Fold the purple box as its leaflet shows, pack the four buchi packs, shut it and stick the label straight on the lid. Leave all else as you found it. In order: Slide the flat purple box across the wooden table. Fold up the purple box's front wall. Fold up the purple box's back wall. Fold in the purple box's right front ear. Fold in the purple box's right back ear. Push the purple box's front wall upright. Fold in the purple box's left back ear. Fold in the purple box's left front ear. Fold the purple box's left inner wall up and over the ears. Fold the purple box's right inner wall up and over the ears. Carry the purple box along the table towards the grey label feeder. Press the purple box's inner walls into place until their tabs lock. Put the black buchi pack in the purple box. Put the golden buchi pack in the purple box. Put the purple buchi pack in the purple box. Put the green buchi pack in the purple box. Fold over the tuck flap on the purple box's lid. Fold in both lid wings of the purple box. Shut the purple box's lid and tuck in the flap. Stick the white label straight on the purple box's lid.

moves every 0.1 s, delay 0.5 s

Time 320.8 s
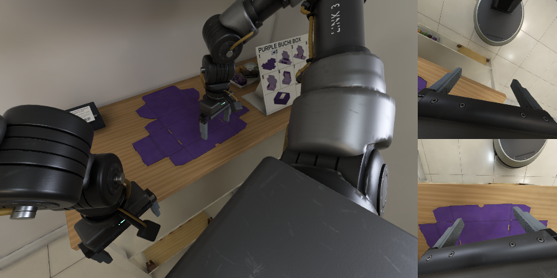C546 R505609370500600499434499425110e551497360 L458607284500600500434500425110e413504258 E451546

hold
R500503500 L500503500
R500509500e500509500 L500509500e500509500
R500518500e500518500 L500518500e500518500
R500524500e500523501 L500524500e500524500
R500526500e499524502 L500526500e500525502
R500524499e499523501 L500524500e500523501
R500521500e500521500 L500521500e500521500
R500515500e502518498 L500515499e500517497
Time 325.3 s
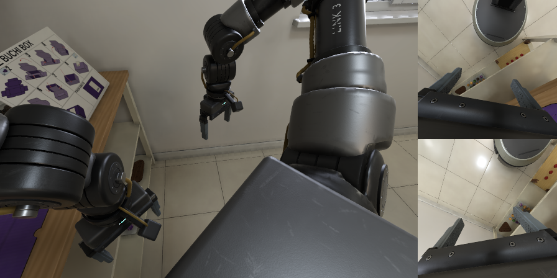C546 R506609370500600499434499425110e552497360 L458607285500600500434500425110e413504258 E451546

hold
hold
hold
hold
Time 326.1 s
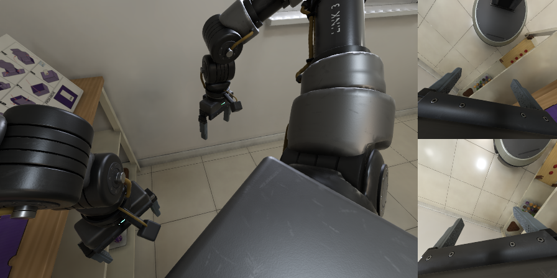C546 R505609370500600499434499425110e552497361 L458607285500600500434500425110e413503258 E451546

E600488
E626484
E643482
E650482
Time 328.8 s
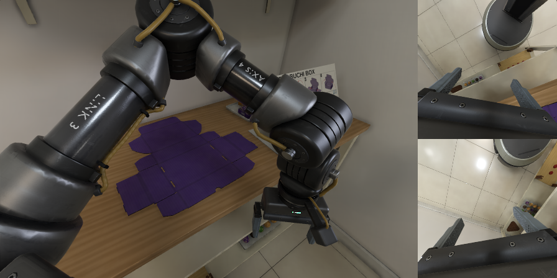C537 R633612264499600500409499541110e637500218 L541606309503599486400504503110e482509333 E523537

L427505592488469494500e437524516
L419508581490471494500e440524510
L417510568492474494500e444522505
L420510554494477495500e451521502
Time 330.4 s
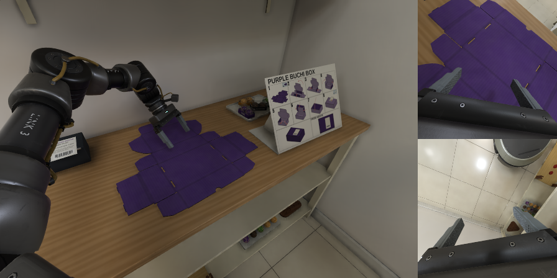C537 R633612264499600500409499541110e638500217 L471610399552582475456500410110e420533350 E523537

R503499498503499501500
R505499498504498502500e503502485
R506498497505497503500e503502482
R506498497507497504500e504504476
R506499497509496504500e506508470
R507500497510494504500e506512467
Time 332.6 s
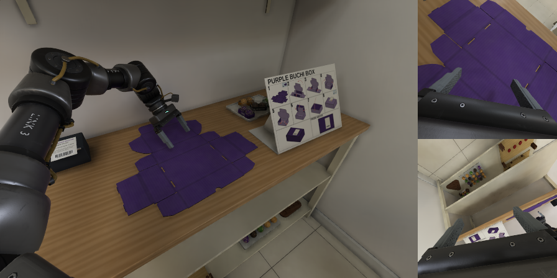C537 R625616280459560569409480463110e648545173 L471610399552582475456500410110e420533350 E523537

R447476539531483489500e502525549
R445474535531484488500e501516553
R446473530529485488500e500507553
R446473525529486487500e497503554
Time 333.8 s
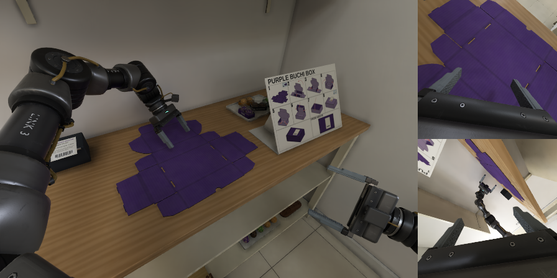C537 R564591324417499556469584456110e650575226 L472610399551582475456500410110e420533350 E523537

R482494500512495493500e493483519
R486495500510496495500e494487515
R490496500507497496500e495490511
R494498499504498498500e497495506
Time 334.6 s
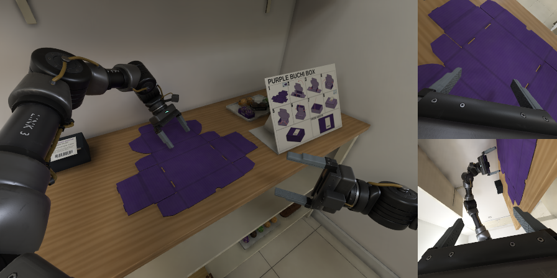C537 R541581326407500537499600498110e643560252 L472610399552582475456500410110e420533350 E523537

R500541500500500500460
R500551500500500500460
R500550500500500500460e492528505
R500551499500500500460e491528505
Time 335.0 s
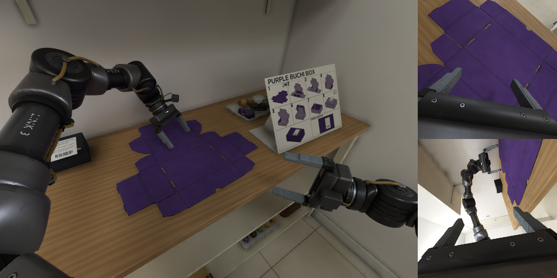C537 R540582326407500536500600500110e643560253 L472610399552582475456500410110e420533350 E523537

R500551499500500500464e489530505
R500550500e488530504
R500546500
R500530499 L500500500
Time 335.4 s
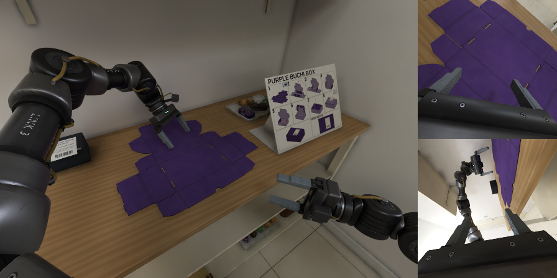C537 R540601326407500536500600500066e640571254 L471610399551582475456500410110e419533350 E523537

hold
hold
hold
L501512497
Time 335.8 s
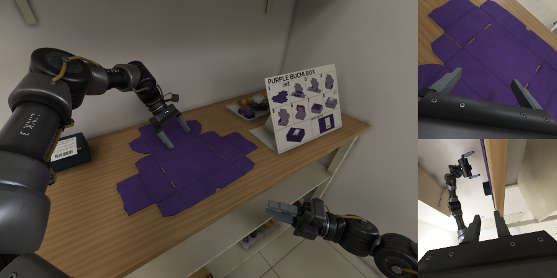C537 R540619326406500535500600500030e637581256 L472610399552582475456500410110e420533350 E523537

L502523494500499500500
L502525495
L501520497
R500500500 L500515498
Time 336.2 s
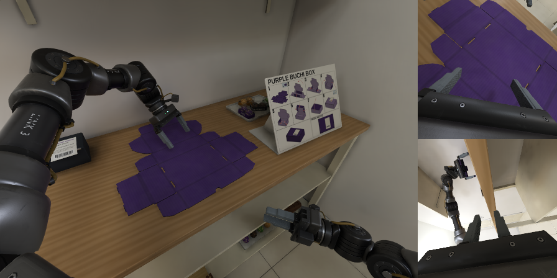C537 R540624326406500535500600500030e635585256 L471610399552582475456500410110e420533350 E523537

L500511499
hold
L500502500
hold
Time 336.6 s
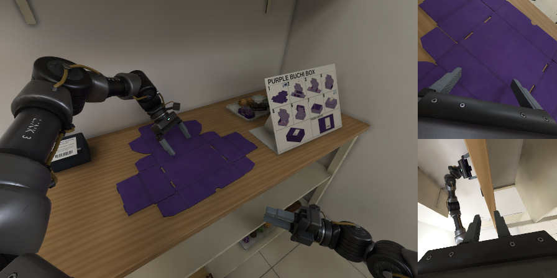C537 R540624326407500536500600500030e635585256 L472619397552582475457500410110e418538351 E523537

hold
L503502495
L507502490
L513502482
L517502476
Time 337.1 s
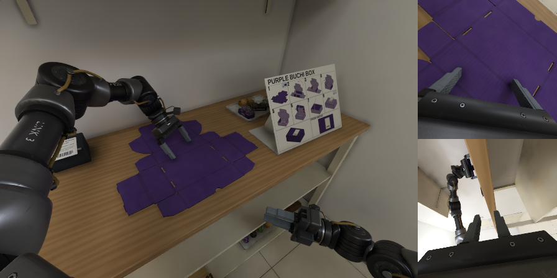C537 R540624326407500536500600500030e635585256 L472622397552582475457500410110e418540351 E523537

L520502474
L520502474
L520502473
L520502474
L520502474
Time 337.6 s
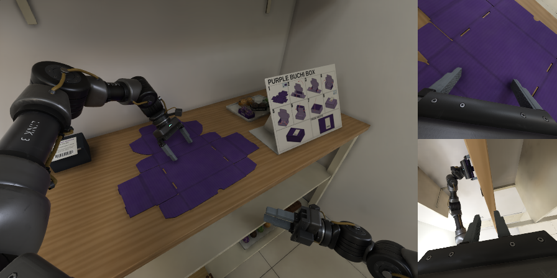C537 R540624326407500536500600500030e635585256 L476622392552582475457500410110e414539350 E523537

L519502474
L519502474
L519502474
L519502474
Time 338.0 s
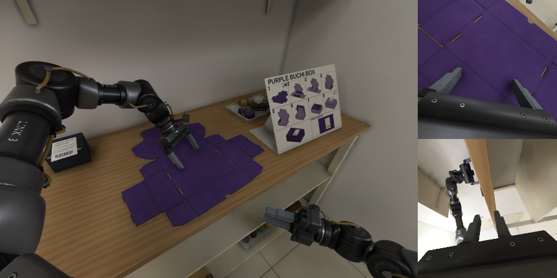C537 R540624326407500535500600500030e635585256 L484622381552582476457500410110e410539349 E523537

L519502474
L520502474
L519502476
L512502484
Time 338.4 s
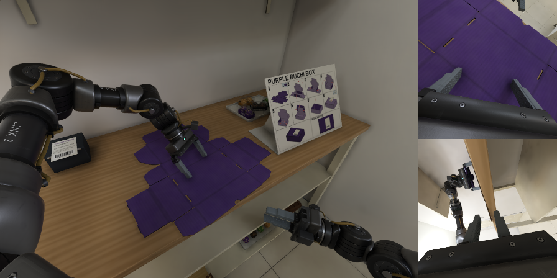C537 R540624326407500536500600500030e635585256 L491622370552582476457500410110e409539348 E523537

hold
hold
hold
R494499507500499500500 L500479501500500500460
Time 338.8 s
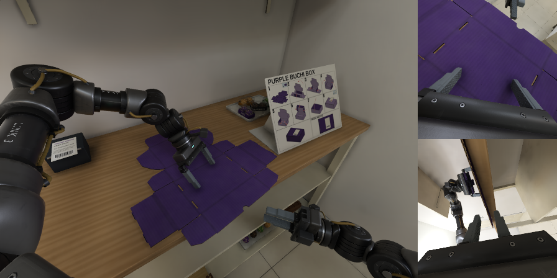C537 R540624326407500536500600500030e635585256 L498622360551582475457500410110e410540349 E523537

R488499514499498500500 L499457501499500500460
R484498517500497500500 L496450503497497498460
R484498516500497500500 L491459504494495497460e484484490
R484498516500497500500 L485470507490492496460
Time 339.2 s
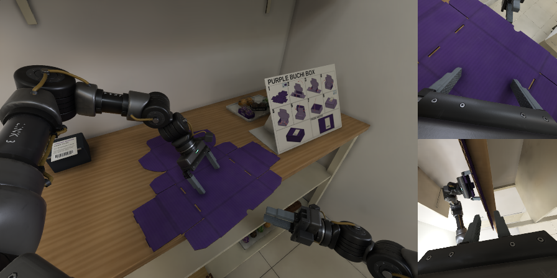C537 R540624326407500536500600500030e635585256 L501622356552582475457500410110e411540349 E523537

R486499515500497500500 L482479509487490495468
R491499510 L480482510485489494500
L480482510485488494500
L481482509486488494500
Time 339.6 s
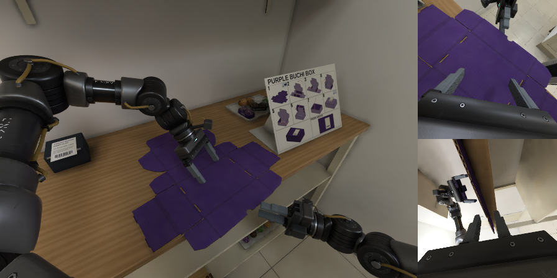C537 R536624331406500533500600500030e631586261 L500608357553581475459499409091e407534347 E523537

R501500499 L483483509487489494500
L489490506492494496500
L495496503497498499500
L500500500
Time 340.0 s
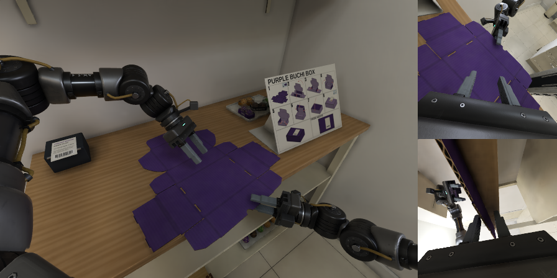C537 R531623336404500529500600500030e626587267 L492597360563571469473482405045e395535341 E523537

hold
hold
hold
R500500500500500500470 L494494503495496498500
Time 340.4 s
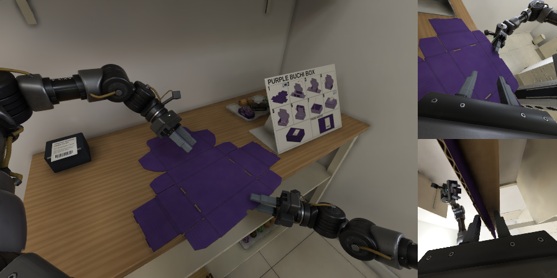C537 R531623337404500529500600500030e626587267 L486591364572561467483470406045e390538338 E523537

L488488507491493496500
L483485509489491495500
L483485508489491495500
L484486508488491495500
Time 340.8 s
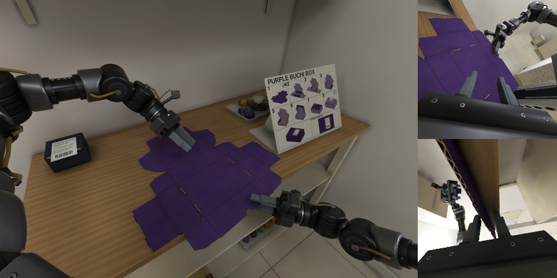C537 R531623337404500529500600500030e626587267 L486591364571562467483469406045e390538338 E523537

L486487508489491496500
L491491505
L497496502498498499500
hold
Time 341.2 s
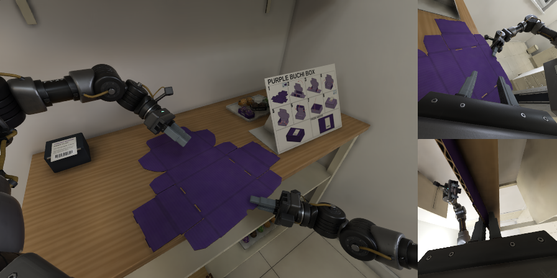C537 R531623337404500529500600500003e626587267 L482587366577555467490460409045e385540336 E523537

hold
hold
hold
R498491500503502501500 L492500504494496498500
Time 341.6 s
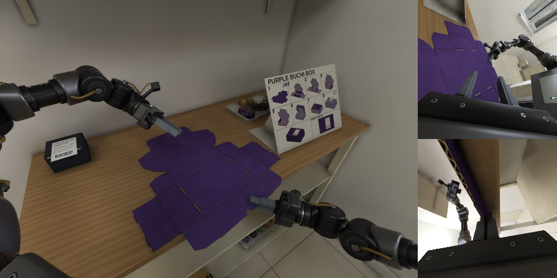C537 R531623337404500529500600500003e626587267 L476582369583546469497448415045e380543332 E523537

R496483499507505503500 L484500509488491495500
R494485499511508505500 L479500511486489494500
R493493498513509507500 L479499511487489494500
R494498498514509508500e491526494 L481499511487489494500
R494499498515510508500 L482499512486488494500
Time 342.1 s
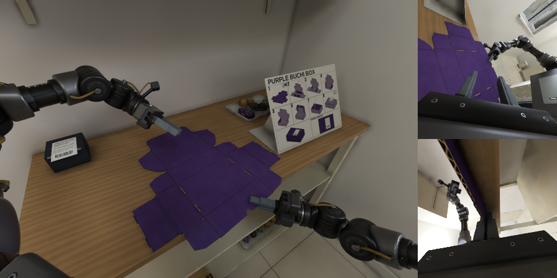C537 R531623336404500530500600500003e626587267 L476582369584545470498447415045e379544332 E523537

R494500498515510507500 L480500512486488494500
R493499497515510507500 L479500512486489494500
R493499497515510508500 L479500511486489494500
R494499497515510508500 L482499511488489495500
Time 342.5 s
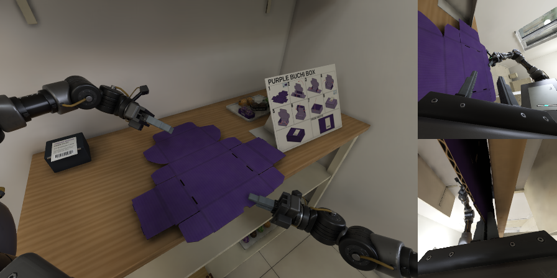C537 R529618336409488540494598517003e625594264 L468582374591533476505431428045e374551327 E523537

R494500497515510507500 L489499507492493497500
R494500497513509507500
R497499498508505505500 L500500500
R499499499504502502500
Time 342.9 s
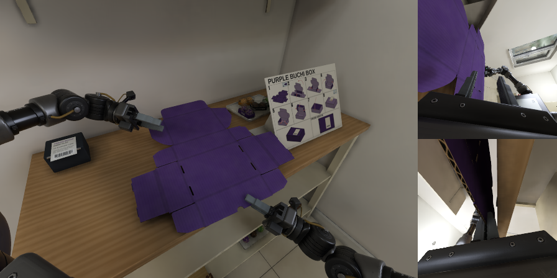C537 R526618335418470549489592538003e619606261 L459581379597521486510417445045e368556321 E523537

hold
hold
L520507500499500499500
L539513500497499499500
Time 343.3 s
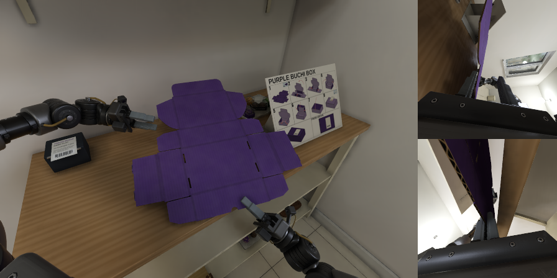C537 R523618334429452551487581557003e609617258 L455581382598516492511412454045e366557319 E523537

L547515500496499499500e516506518
L543513500496499499500
L534508499
L525505498
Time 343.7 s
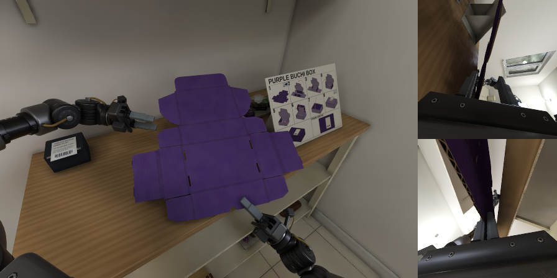C537 R523618334429451551487580559003e609617258 L456581382598516492511412454045e367557320 E523537

L513502499
hold
L500500500
hold
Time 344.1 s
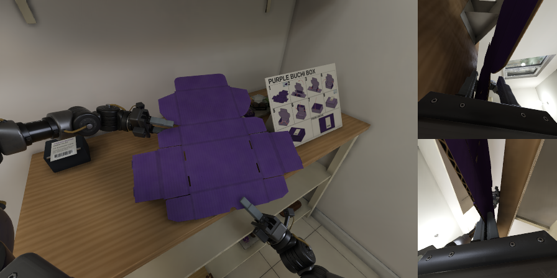C537 R523618334429451551487580558003e609617258 L474587382599514492510409459045e374560327 E523537

L500500500500500500460
L500500500500500500460
L500500500500500500460
L500499500500500500466
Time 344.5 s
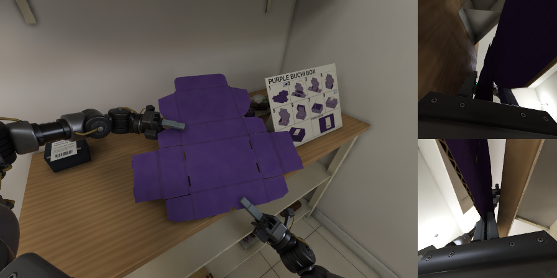C537 R523618334429451551487580558003e609617258 L479588381599514492510409459045e376561329 E523537

hold
hold
hold
hold
hold
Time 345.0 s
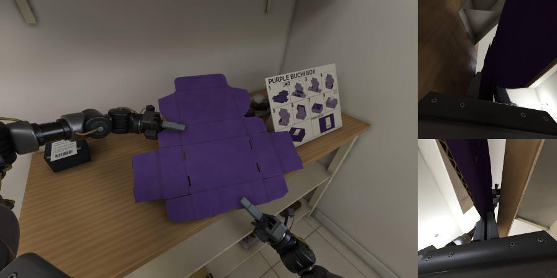C537 R523618334429451551487580558003e609617258 L479588382599514492510409459012e376561329 E523537

hold
R500498498494500499500 L501495497505500501500
R501496497486501497500 L503490494509501503500
R501495496483501496500 L504487491511501503500
R501496495482501495500 L505488490512502503500
R500496496482501495500e523474501 L504489491512502503500
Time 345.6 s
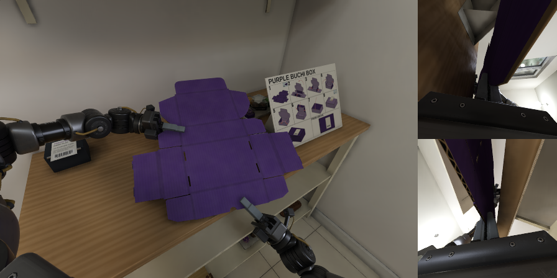C537 R523618334429451551487580558003e609617258 L479588382599514492510409459002e376561329 E523537

R499496498482501495500 L504488491511502503500
R499497499481500495500 L504489490511502503500
R499496499481500495500 L505489489512502503500
R499495499481500495500 L505489488512502502500
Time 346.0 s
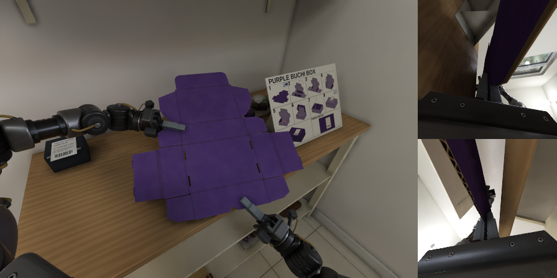C537 R523617333429464560490590542003e618610257 L480584379598518494512415448002e374558327 E523537

R499495500481500495500 L505489488512502502500
R499495501481500495500 L505490488511502502500
R498496501482500495500 L505491488511502503500
R498496501482500495500e504459519 L505491487512502503500
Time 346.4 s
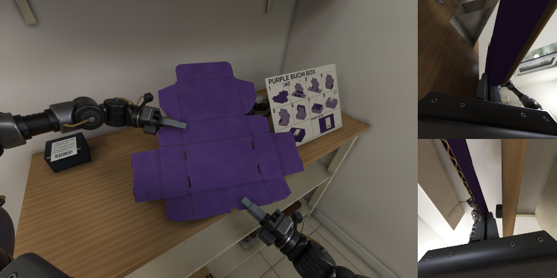C537 R523615332428482567495598520003e624603257 L481581376597523496515425436002e373555326 E523537

R498496502482500496500 L504492487512502503500
R497495503482500496500 L504492487512502502500
R498496503481500496500 L504493486512502502500
R498495503481500496500 L505493486512502503500
